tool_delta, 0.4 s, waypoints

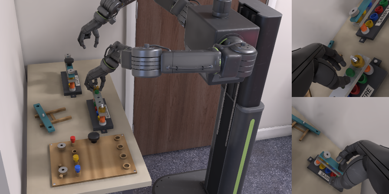R -217 642 1430, 0 100 0, -96 0 -27, 35, tips 13 16 105, 19 63 105, 5 63 105, -8 34 55, -18 33 50. L -172 759 1262, 0 100 0, 100 0 -8, 21, tips 13 -23 105, 21 -56 105, 5 -57 105, -9 -36 48, -18 -34 44. Base. Camera 856, 2 53 85, 100 -4 0

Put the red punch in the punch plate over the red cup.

R501500500t500500500m500500500l500500500 L336477505500500493504t500502500i500497500m501498500r500502507l501501504 B500500500
